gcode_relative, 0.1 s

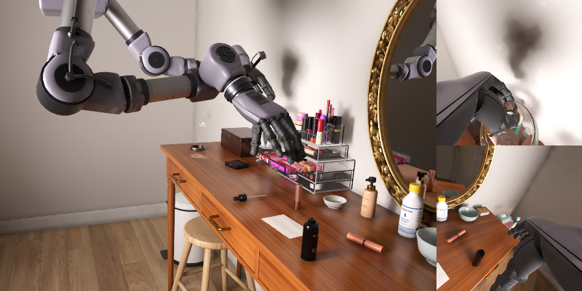R 362 -470 240, 19 -7 -98, 39 -91 15, 96, tips 15 -12 123, 26 105 124, 5 106 125, -16 106 122, -40 102 103. L 723 213 271, 53 -30 -79, -50 -86 0, 26, tips 15 -26 124, 22 -66 125, 5 -68 125, -12 -43 56, -28 -40 51. Base. Camera -51 -1175 447, 36 90 -24, 93 -36 4

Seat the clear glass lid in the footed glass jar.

T2 G91 G1 X-0.1 Y-1.0 Z-0.4 A0.0 B0.0 C0.0 S10.8
